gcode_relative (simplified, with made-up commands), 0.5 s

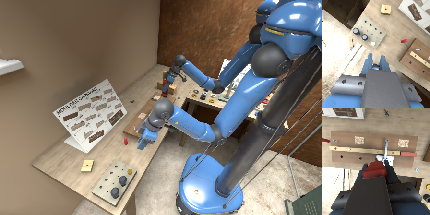R 538 -60 249, 33 9 -94, 27 -96 0, 46. L 443 444 262, 34 15 -93, 41 -91 0, 23. Base. Camera 233 811 814, 27 -73 -63, -91 -40 8

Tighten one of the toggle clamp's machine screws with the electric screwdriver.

T1 G91 G1 X2.2 Y0.1 Z-8.4 A0.4 B-0.4 C0.0 S36.4
